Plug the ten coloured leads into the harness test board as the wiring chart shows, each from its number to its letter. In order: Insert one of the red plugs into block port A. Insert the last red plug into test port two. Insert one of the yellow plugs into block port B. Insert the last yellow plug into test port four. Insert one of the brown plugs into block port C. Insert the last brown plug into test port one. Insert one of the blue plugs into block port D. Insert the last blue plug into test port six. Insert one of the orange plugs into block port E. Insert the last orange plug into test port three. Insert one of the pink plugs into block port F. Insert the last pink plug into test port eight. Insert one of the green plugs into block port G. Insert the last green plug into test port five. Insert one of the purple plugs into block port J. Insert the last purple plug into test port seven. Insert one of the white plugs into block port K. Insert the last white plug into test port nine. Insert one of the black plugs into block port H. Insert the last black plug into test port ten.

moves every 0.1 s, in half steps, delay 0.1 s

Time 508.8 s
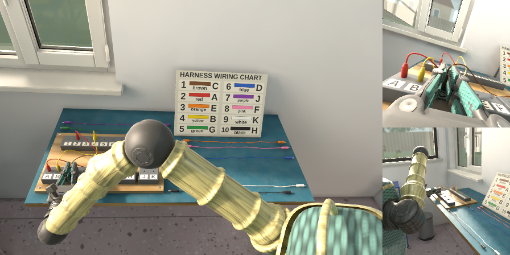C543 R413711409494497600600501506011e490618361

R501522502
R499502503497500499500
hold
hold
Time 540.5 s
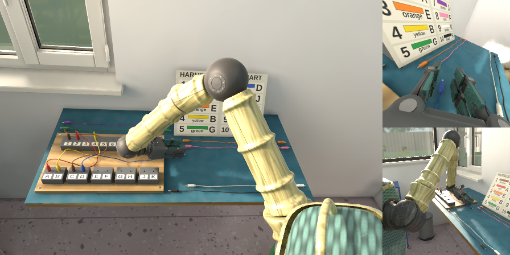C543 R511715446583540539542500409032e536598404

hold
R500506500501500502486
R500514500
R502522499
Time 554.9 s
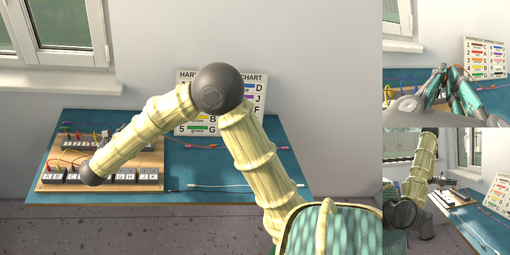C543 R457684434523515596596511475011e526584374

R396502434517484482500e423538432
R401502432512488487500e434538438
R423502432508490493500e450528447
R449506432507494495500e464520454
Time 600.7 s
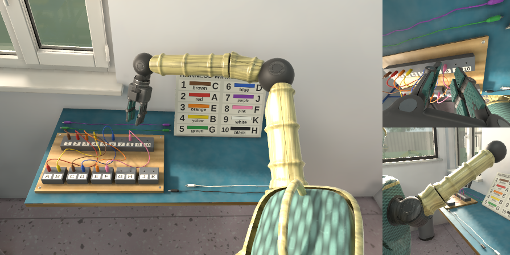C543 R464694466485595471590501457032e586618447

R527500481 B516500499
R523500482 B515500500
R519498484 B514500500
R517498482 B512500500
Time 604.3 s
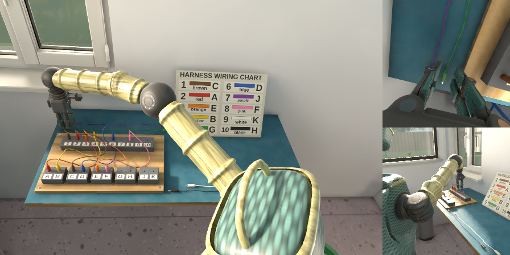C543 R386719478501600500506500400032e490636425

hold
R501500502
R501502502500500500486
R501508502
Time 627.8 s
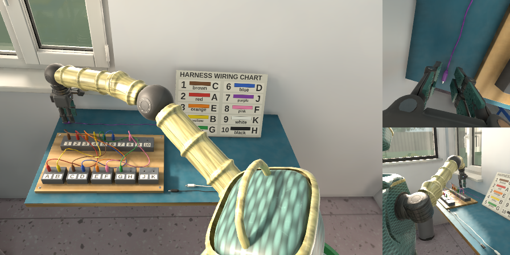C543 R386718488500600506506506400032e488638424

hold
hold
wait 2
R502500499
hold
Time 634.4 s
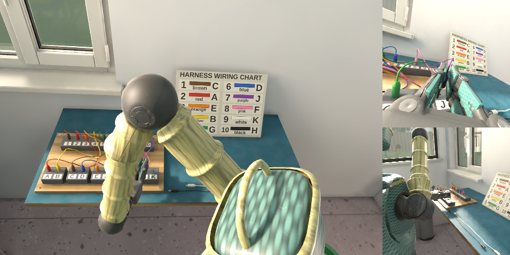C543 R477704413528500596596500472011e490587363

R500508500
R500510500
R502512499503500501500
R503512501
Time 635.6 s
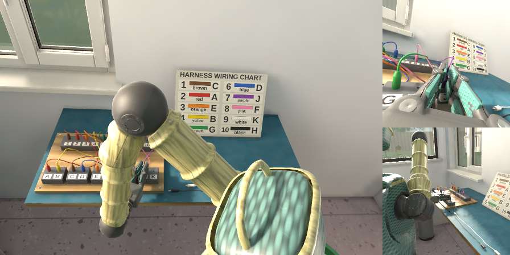C543 R478709413528498596596501472011e485593363

R501514502
R501514502
R500500500500500500500
R500500500497500499500
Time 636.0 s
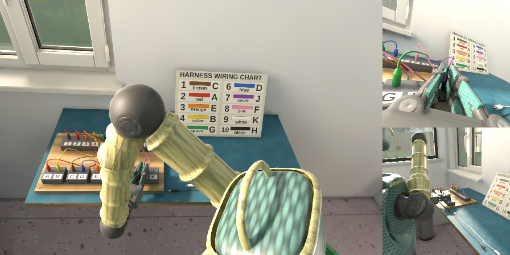C543 R478711413528497596596501472011e484594362

hold
R500500500498500501500
hold
hold
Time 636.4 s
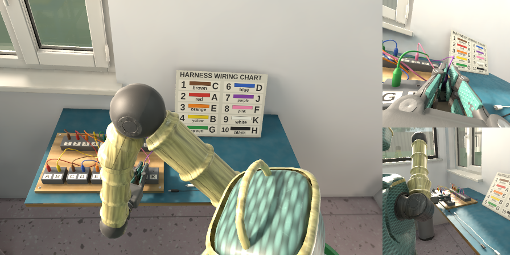C543 R478711413528498596596500472011e484594362

R502500499
hold
R502498499
hold
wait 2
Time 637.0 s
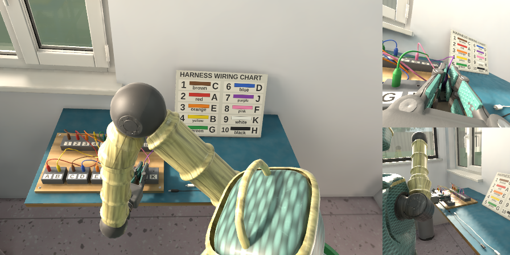C543 R478711413528499596596501472011e485593362

R500500500500500500500
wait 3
R500500500500500500510
R500500500500500500507
hold
hold
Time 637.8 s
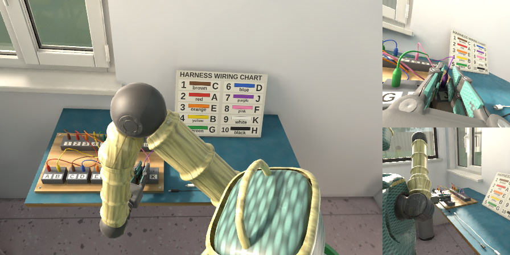C543 R478711413528499596596501472018e485593362

R501498497
R500494494
R498486490498504501500
R495472489496510502500
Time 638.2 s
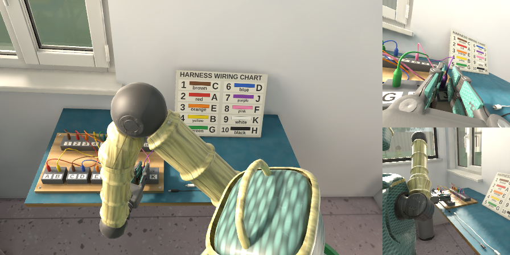C543 R478710413528499596596501472018e485593362

R496458495495516504500
R499450509492524507500e552458527
R502448527489532509514e561460549
R508450553485540510500e566466566
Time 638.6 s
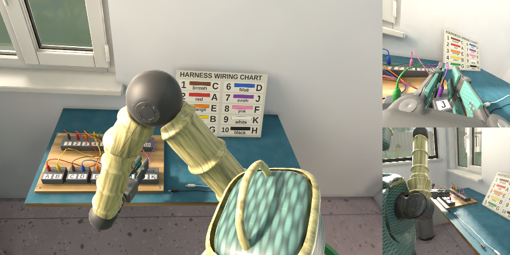C543 R477701413542505591591503458018e493586364

R514456576484544513500e565476581
R520470598484546513500e561492596
R526486612484546513500e552506602
R526496619485542510500e546516598
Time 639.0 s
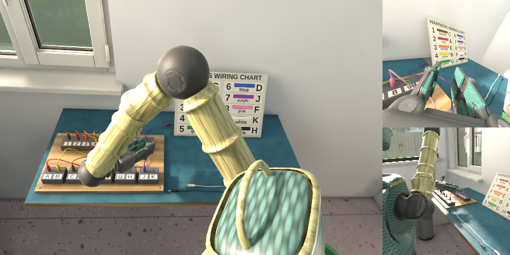C543 R480693431568521570571503430032e507581382

R528498618489536509500e525516561
R528500618492526507500e511514539
R527502614494518507500e513520549
R527516610497510503500e516528560
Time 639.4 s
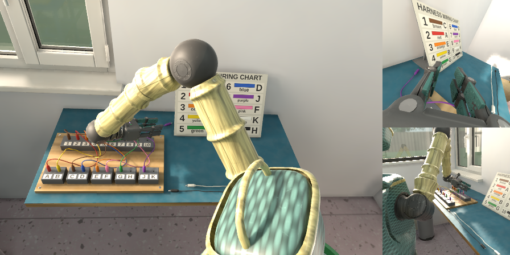C543 R486692457582531549551500414032e513584397

R526530608498504501500e510536561
R523542601e502542558
R519552589e496546553
R516560578e490548549
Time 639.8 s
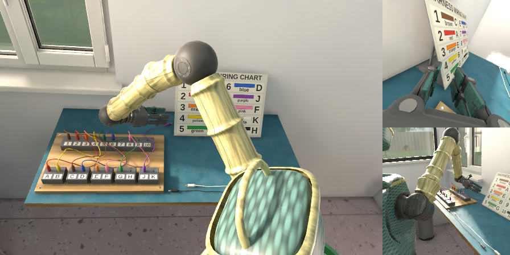C543 R492700480584533544547499412032e515592411

R515562565e489548543
R511552547e489540532
R506540532e492530523
R502526516
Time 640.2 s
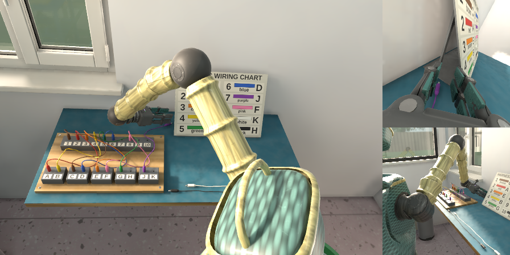C543 R495712493583533544547499412032e513602421

R500518504
R498508501
hold
hold
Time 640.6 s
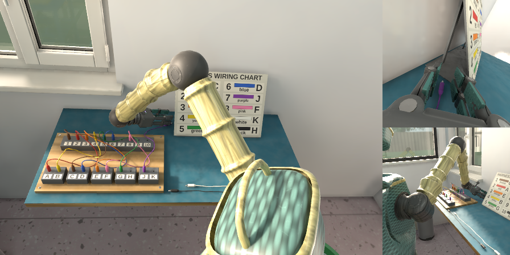C543 R495715495583532545548499412032e512605423

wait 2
R499498498
hold
R497498499
hold
R499500498
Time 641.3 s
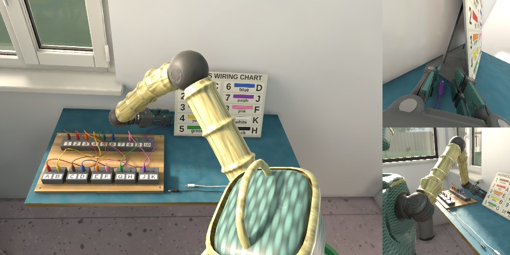C543 R495715494583533545548499412032e512605423

hold
R499502498500500500486
R500506500
R502514499
R502524499503500501500
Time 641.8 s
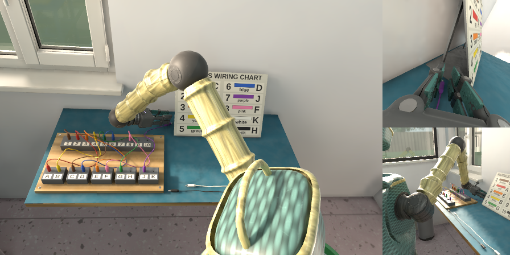C543 R495716494583533545548499412018e511605423

R501526497
R499522498
R499514498
hold
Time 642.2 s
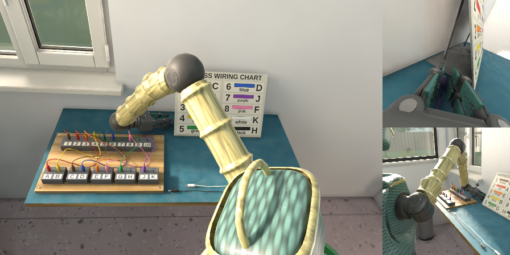C543 R495720494583532546548501412018e509608424

hold
R500498500500500500482
Re507500506
hold
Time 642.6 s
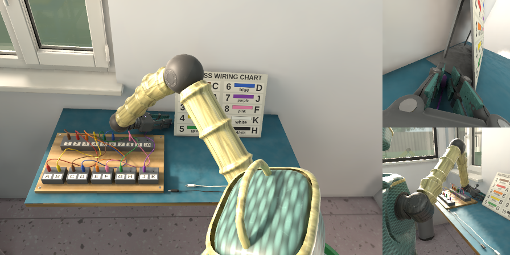C543 R495721494583532546548501412016e509609424

hold
hold
hold
R501492497
R500484494498498501500
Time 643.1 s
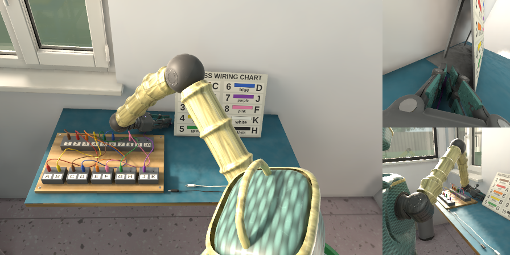C543 R495721494583532546548500412011e509609424

R498468484493496505500
R495454472490494508500
R494440457486492512500e561434480
R491428445478490515500e582424480
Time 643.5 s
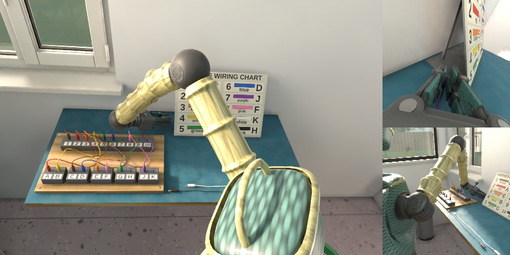C543 R494715491580537547551498414011e514602422

R489416431471488520500e602416476
R489414420469486524500e615420475
R486420413467484524500e623432478
R485428409465484525500e622448487
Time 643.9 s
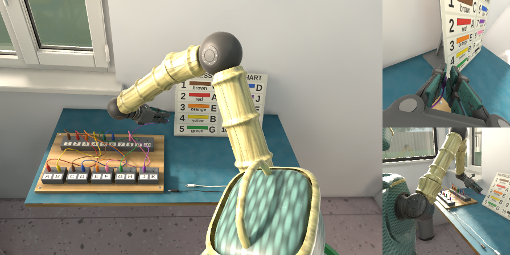C543 R492699477569556546560490421011e535585417

R482442408465484525500e613464495
R477456406465484525500e599480505
R469474407465484525500e581496515
R460484413463484526500e566508525
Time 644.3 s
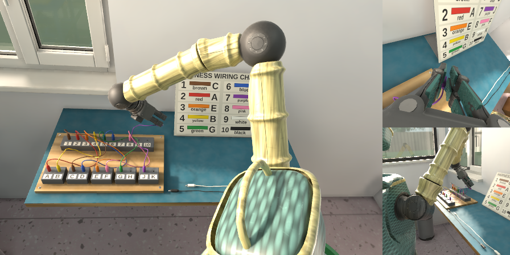C543 R489686457551578537572484433011e558576415

R447492429463484526500e547522537
R434498449465482525500e530534548
R422502478465482525500e513548559
R416502506463484526500e505558567
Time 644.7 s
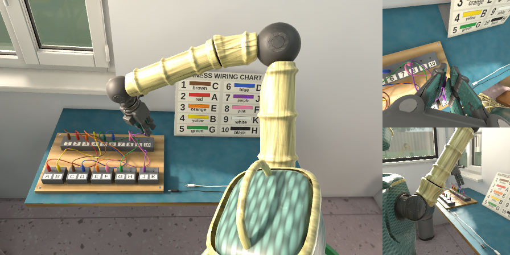C543 R478684441532593520584483448011e568580422

R417506536464484528500e500570575
R422512562466482527500e499580578
R437526573466482527500e503590581
R449544572466484527500e506596579
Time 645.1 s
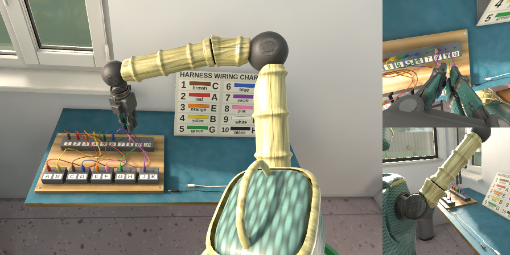C543 R460685447513599498592487463011e567593436

R467560563469486525500e511592569
R481568549474488521500e511586558
R489568532481490516500
R496562517486492512500
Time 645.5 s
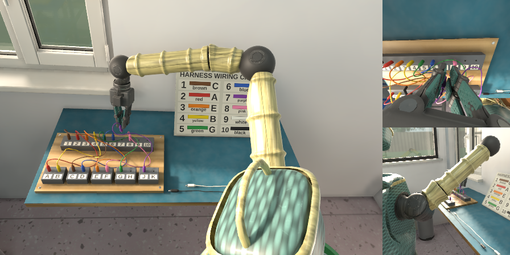C543 R452696460498597475597496476011e568612451

R499544507492496507500
R499526503495498504500
R500510500499500503500
hold
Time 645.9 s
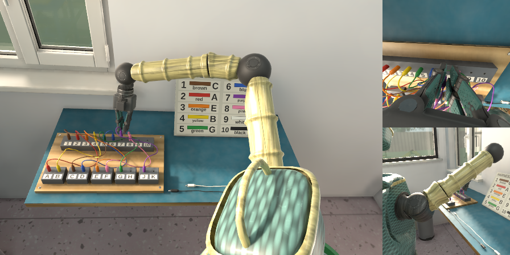C543 R451706462493595468598500480011e569621456

hold
hold
hold
R499500498
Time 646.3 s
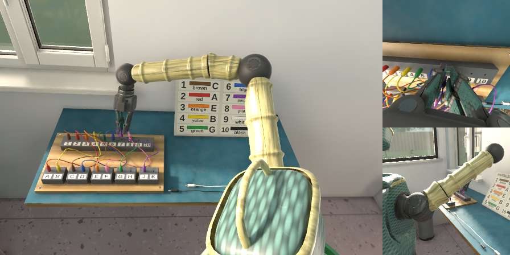C543 R452706462493595468598501480011e569621456

R501502491
R503506486
R503510490
R501514497
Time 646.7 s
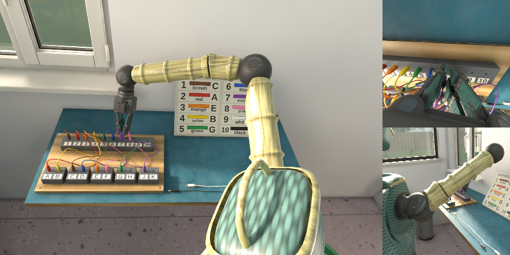C543 R452707461493595468598501480011e570621456

R497512508
R495504515
R494498517
R494498517
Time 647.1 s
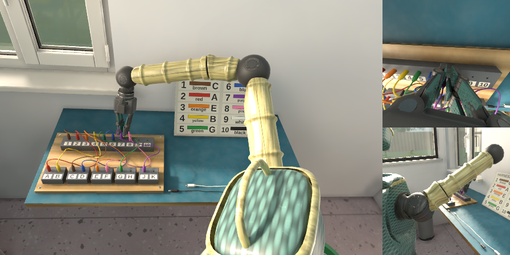C543 R451709463493594468598500480011e569622456

R494498517
R495500515
R499500503
R502498488
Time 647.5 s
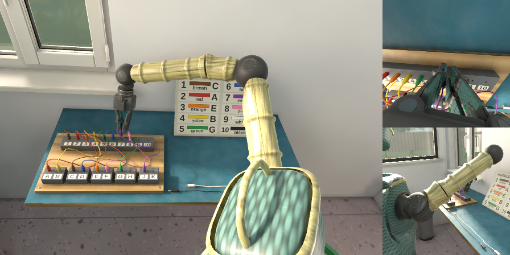C543 R450709467493594468598501480011e567622456

R505496481
R505496481
R505494485
R503490490
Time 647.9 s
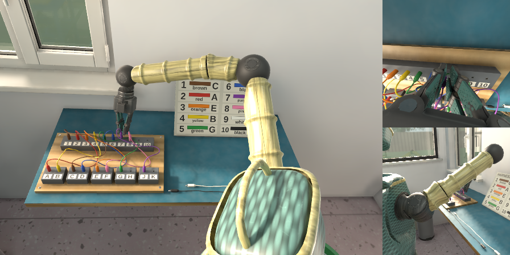C543 R451709463493595468598501480011e568622456

R500492494
R498496496
hold
hold
R499498509
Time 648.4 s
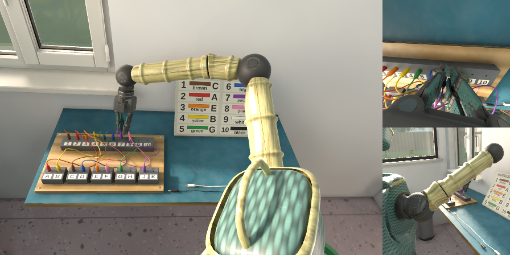C543 R451708462493595468598501480011e569621456

R500500517
R500506515
R500510506
R500506489
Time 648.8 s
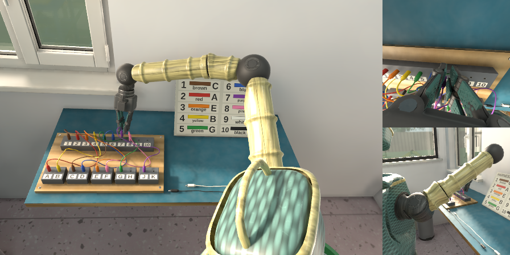C543 R452708465493594468598501480011e569622456

R501500476e504502500
R499498470
R496500469
R495500467
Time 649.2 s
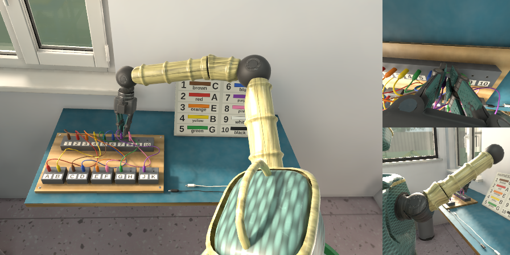C543 R452709461493595468598501480011e569622456

R495500465
R495498467
R497500471
hold
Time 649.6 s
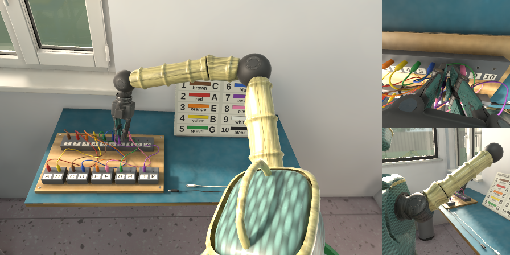C543 R451709454493595468598501480011e569620455

R501498502
R502498521
R504498531
R505498535
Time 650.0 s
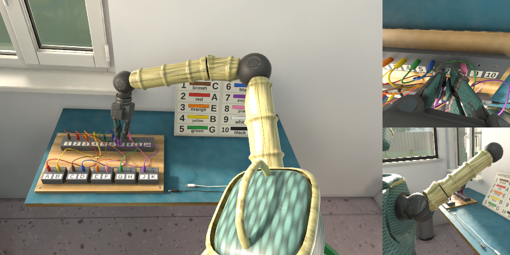C543 R451709454493595468598501480011e569620455

R505496533
R503494524
R502492516
R500492506
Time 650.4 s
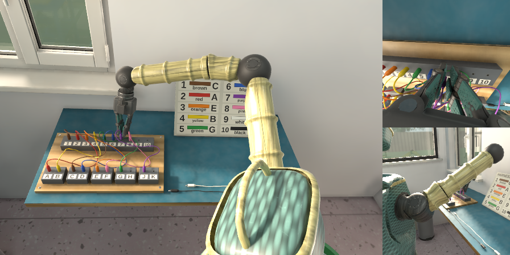C543 R452708461493594468598501480011e569621456

hold
hold
hold
R497502488
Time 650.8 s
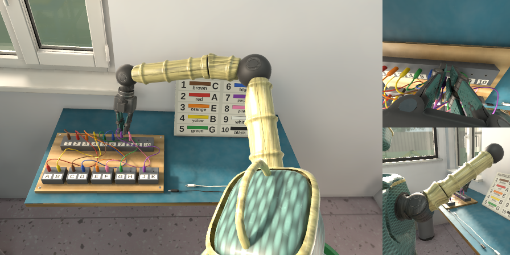C543 R452707462493595468598501480011e569621456

R494504481
R494508485
R497512493
R501510497
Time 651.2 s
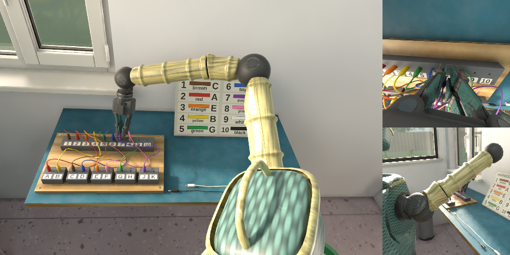C543 R451709460493595468598501480011e568620455

hold
hold
hold
R499502503
R497502508
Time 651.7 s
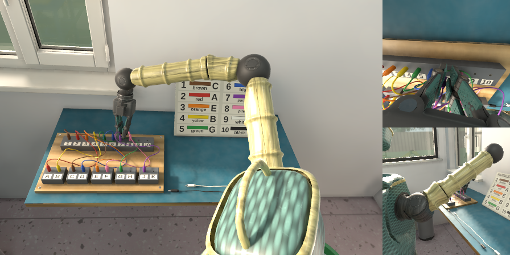C543 R451710460493594468598501480011e568621456

R496502512
R497502514
R498502516
R499500518502500499500
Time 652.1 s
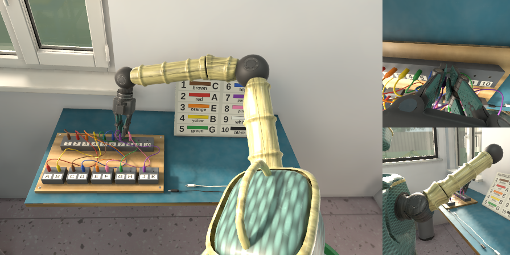C543 R451710462493594467598500480011e568622456

R498500516
R497500514e498508505
R498498512
R499494507
